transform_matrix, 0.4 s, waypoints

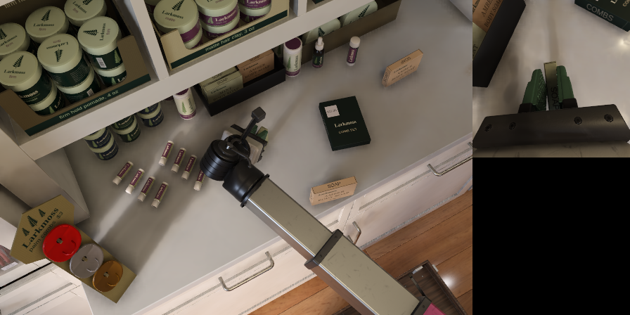R 823 190 987, 38 -69 -62, -88 -48 0, 19. Camera 291 435 2041, 43 -15 -89, -46 -88 -8
matrix: 0.295 -0.875 0.382 0.823 -0.540 -0.483 -0.689 0.190 0.788 -0.003 -0.615 0.987; gripper: 0.019

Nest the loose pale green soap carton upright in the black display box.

matrix: 0.254 -0.909 0.330 0.838 -0.560 -0.417 -0.716 0.183 0.789 -0.003 -0.615 1.035; gripper: 0.015
